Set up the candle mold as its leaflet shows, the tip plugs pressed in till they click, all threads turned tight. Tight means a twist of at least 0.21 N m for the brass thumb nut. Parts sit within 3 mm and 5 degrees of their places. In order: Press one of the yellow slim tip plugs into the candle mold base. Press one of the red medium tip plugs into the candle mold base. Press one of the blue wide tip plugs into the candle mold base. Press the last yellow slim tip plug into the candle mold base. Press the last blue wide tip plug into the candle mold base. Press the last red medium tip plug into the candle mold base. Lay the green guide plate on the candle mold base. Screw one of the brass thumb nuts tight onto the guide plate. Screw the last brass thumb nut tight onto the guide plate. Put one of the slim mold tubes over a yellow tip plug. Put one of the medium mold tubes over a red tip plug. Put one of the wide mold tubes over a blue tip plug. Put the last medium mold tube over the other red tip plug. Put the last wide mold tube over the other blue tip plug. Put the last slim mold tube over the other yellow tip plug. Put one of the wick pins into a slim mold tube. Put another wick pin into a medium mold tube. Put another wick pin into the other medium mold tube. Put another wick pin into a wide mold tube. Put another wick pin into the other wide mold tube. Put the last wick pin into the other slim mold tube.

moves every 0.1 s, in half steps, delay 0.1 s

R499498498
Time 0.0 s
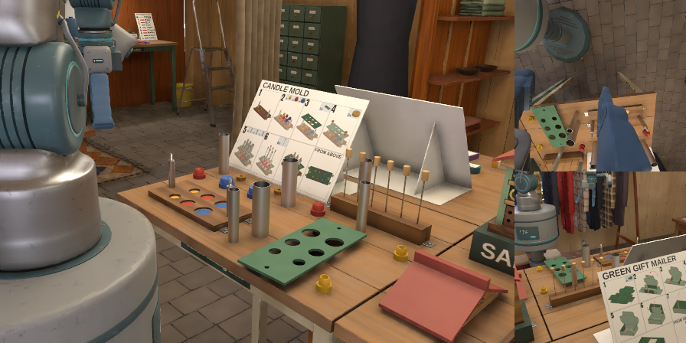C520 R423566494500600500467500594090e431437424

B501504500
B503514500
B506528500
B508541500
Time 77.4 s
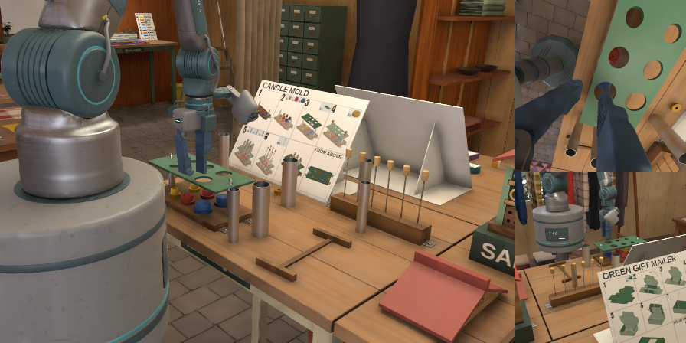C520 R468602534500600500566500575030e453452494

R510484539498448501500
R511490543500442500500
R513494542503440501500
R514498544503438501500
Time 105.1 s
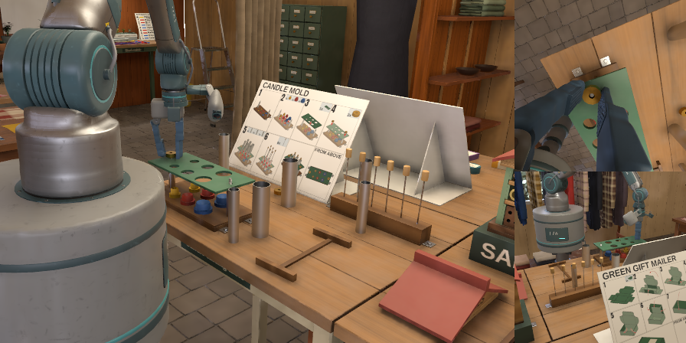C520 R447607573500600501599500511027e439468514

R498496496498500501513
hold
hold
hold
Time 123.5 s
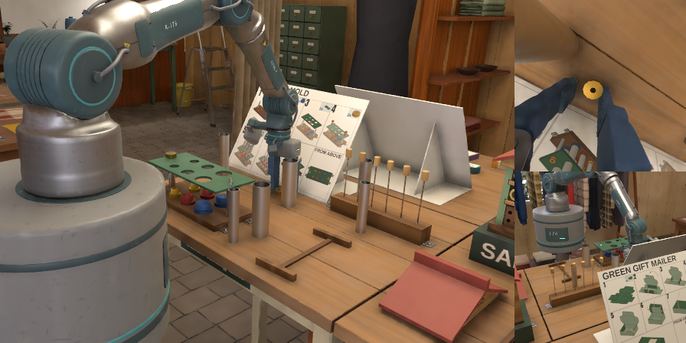C520 R516633579500600500414500552027e480504518

hold
R497490499
R497476497
R492456497500496500500
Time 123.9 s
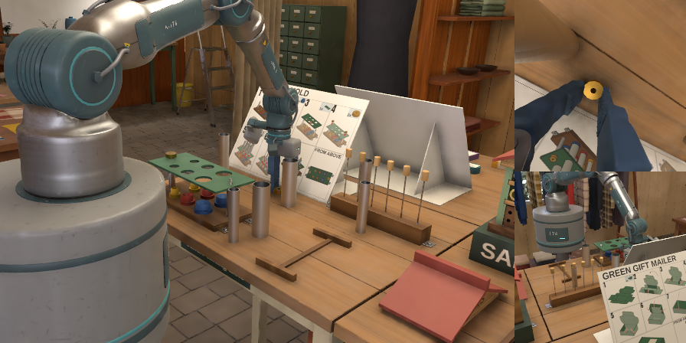C520 R516631579500600500414500552026e480502518

R482436494500488500500
R463426489500476500500
R441424483500460500500
R425430477498448501500
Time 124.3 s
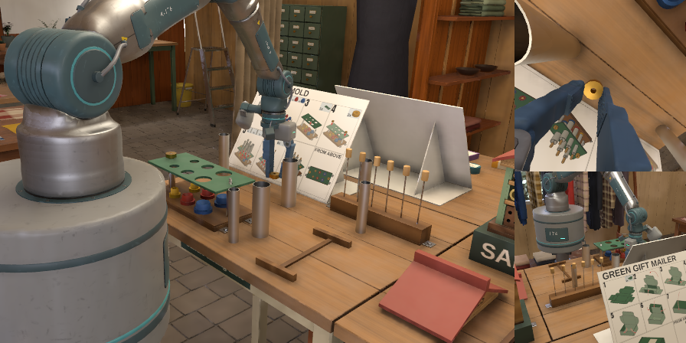C520 R509617577500600501406500535026e474488515

R420440470498440501500
R426450464498438501500
R433458459498438501500
R438464456499438503500
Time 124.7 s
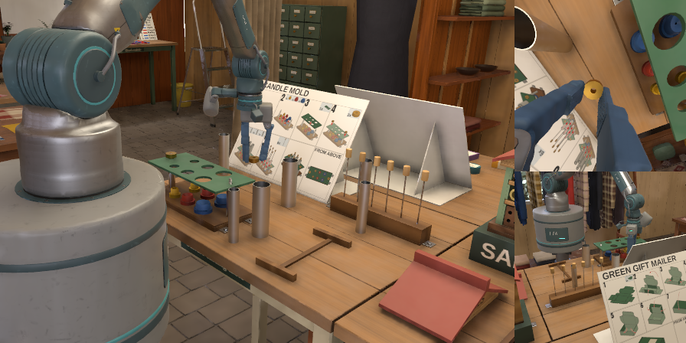C520 R493606570501600501400501490026e465473510

R445468451499438503500
R452472446498438501500
R458474442498438501500
R465474437498438501500
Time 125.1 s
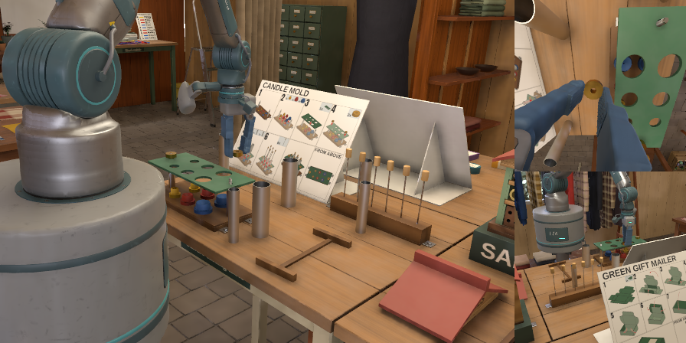C520 R483600559500600501416501446026e459462503

R472476434498440501500
R479478429498440501500
R486480426498438501500
R495484420498438501500
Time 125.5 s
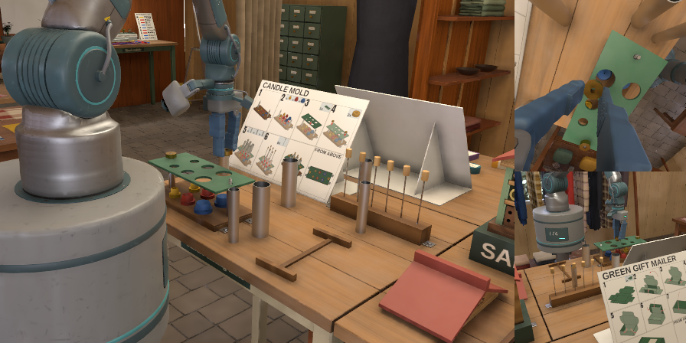C520 R478596545500600501449501414026e456453494

R499488416498440501500
R504496420500444500500
R507504428500452500500
R507512445497464499500
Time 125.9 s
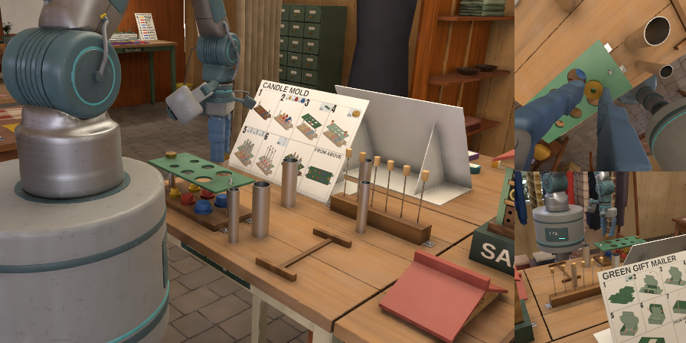C520 R479596528500600501488501401026e458448486

R506516467497480499500
R502514484499490498500
hold
R498500496500500500500
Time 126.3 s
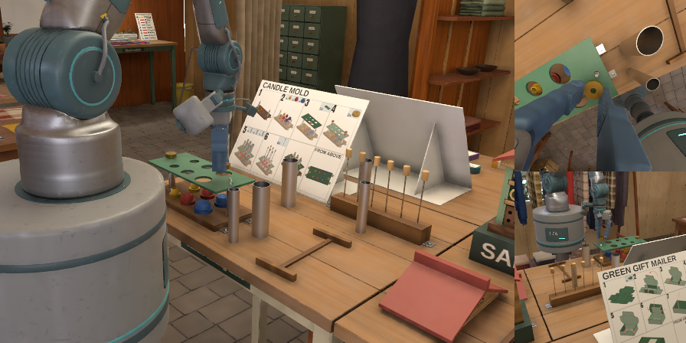C520 R480599524500600500499500400026e459449487

hold
hold
R508506499
R516514498
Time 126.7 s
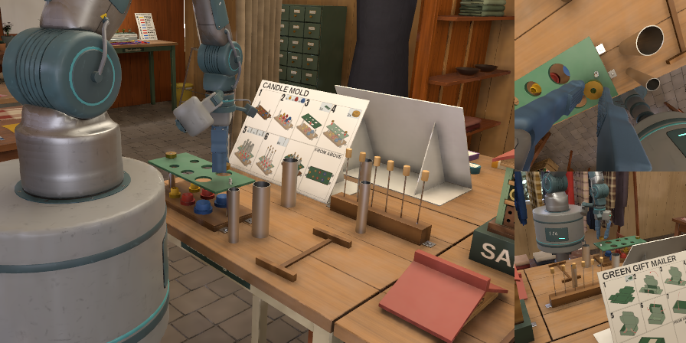C520 R481600524500600500498500400026e460450487

R518516497
R514514498
R506510498
R501506497
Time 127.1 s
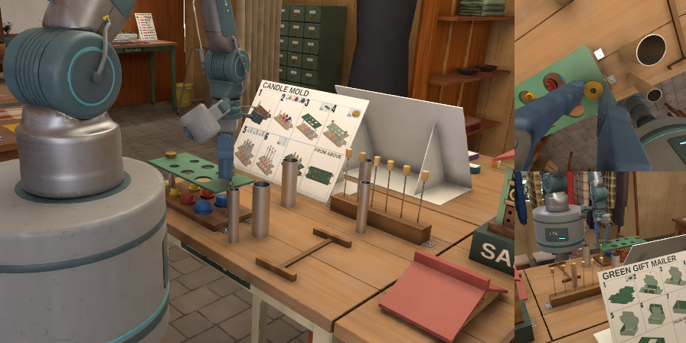C520 R484604524500600500498500400026e463453490

hold
R499502498
R499506498
R497508499
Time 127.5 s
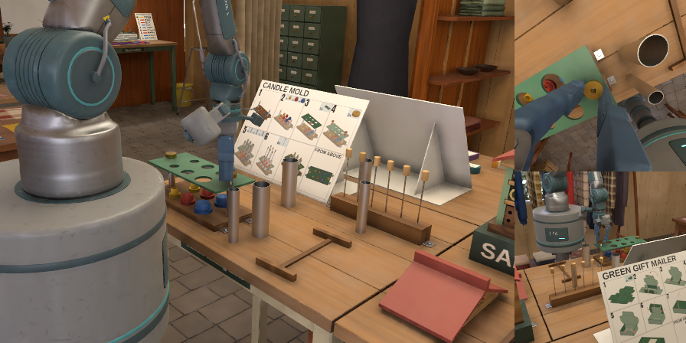C520 R484605524500600500498500400026e464453490

R498506496
hold
hold
R498500496
R497502499500508500500
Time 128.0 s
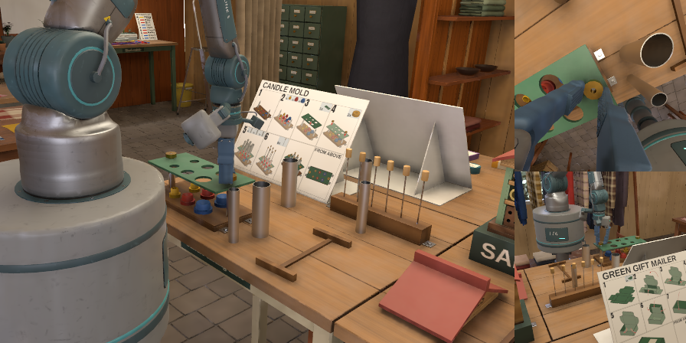C520 R484606524500600500498500400026e464454491

R494502502500546500500
R490500506500588500500
R491500510500608500500
R492500512502612499500
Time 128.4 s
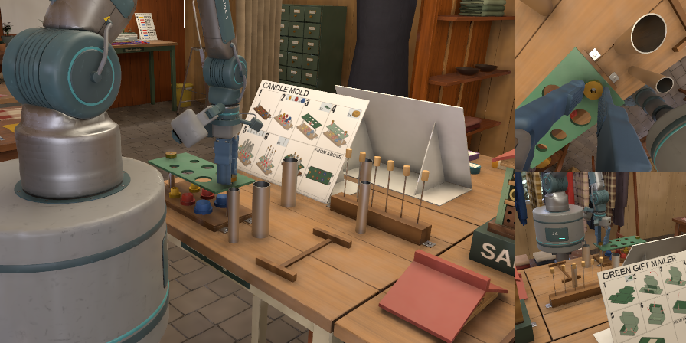C520 R483606526500600499456500410026e463455493

R496500512502612499500
R499500513502612499500
R503500512502612499500
R505500511502612499500
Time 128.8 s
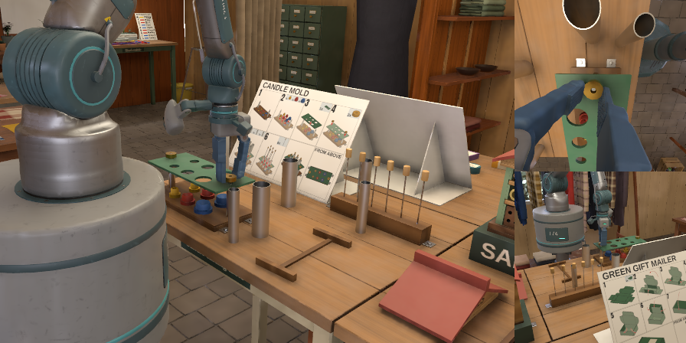C520 R483606529500600499401500484026e463456494

R508500510501612497500
R509500507501612497500
R510500504501612497500
R512500502501612497500
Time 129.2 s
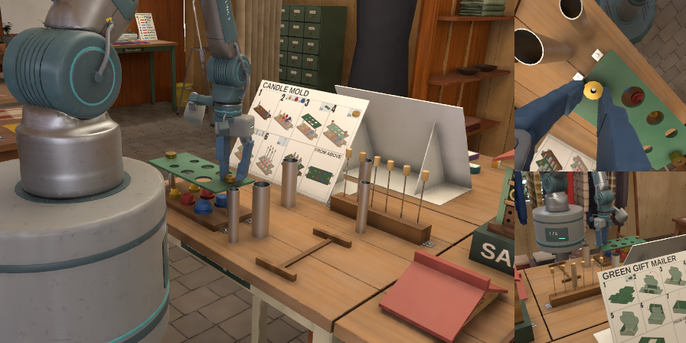C520 R485607531499600500416499554026e465457494

R513500499501612497500
R514500496498612496500
R512500493498612496500
R511500491498612496500
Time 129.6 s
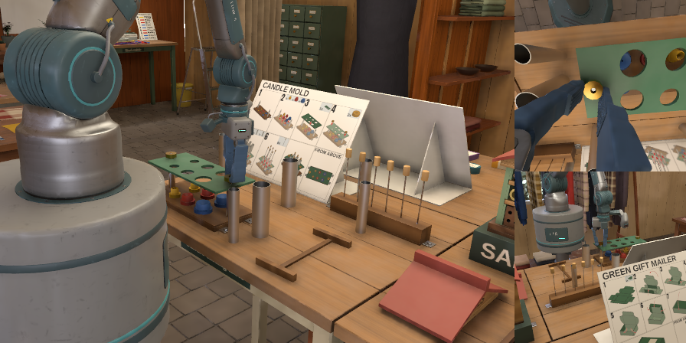C520 R488607531499600500484500599027e466457494

R508500488499612498500
R507500486499612498500
R503500486497614499500
R500500485497614499500
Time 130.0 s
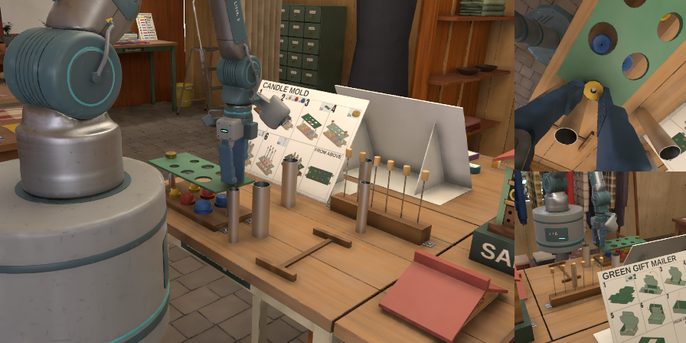C520 R491607529500600501562499578026e468457492

R498500484497612499500
R494500485498612501500
R492500486498612501500
R490500487498604501500
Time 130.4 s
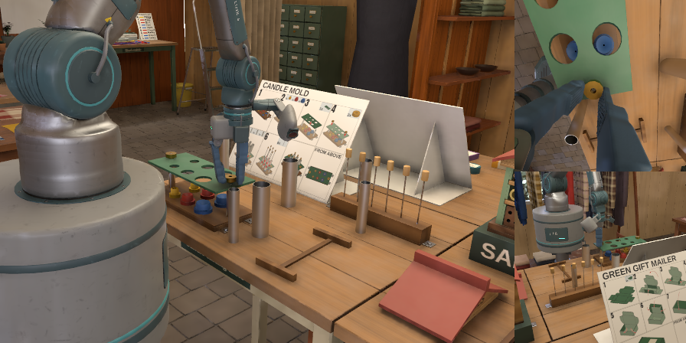C520 R490607525500600501600500505026e468456491

R492500492498566501500
R497500497498524501500
hold
hold
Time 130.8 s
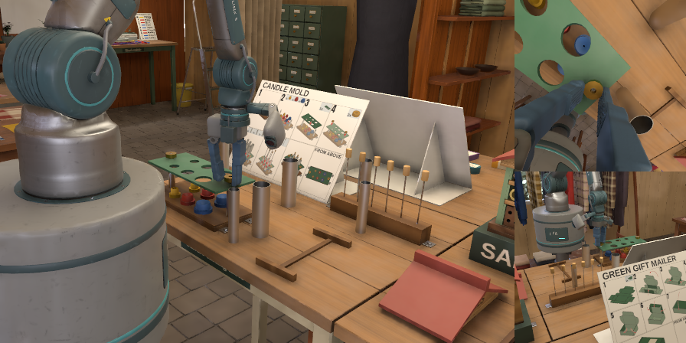C520 R489607524500600500594500466026e467456491

R499498498
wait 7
R499496498500500500513
R499498498
hold
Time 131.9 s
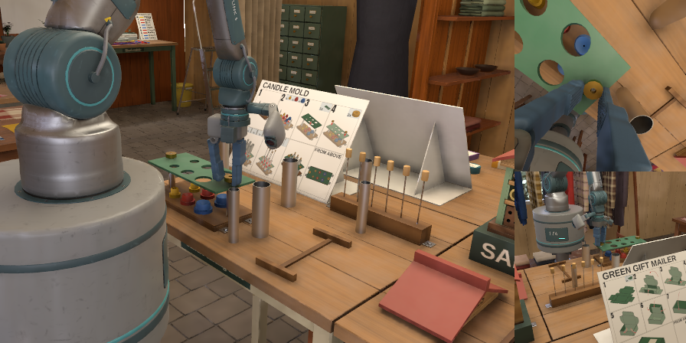C520 R489607524500600500594500466040e467456491

hold
hold
R502498506500470500500
R511498521500422500500
R510498528500392500500
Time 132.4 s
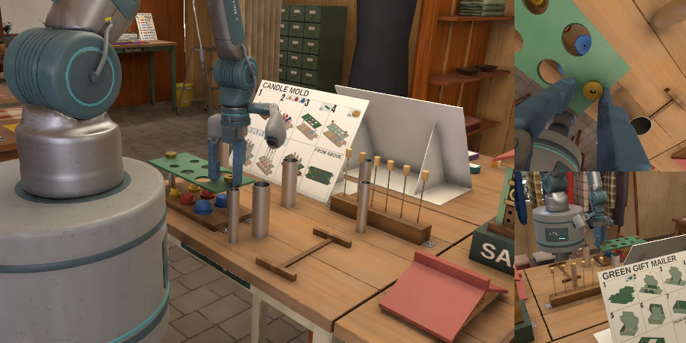C520 R490607525500600500598500482040e468457492

R503498523501384502500
R494498516503382501500
R488498512503382501500
R484498509502384499500
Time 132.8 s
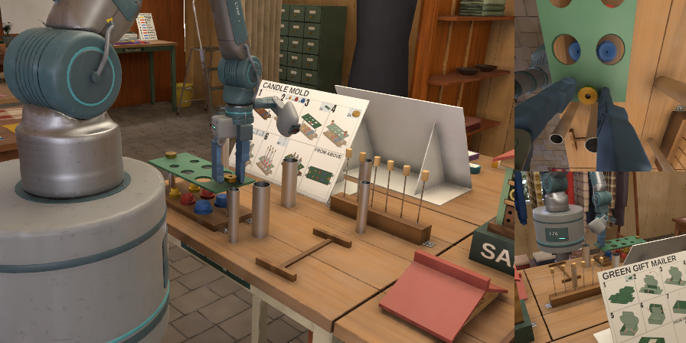C520 R490607531500600500577500564040e467458494

R483496507502384499500
R482496503501384502500
R480496500501384502500
R481498495501384502500
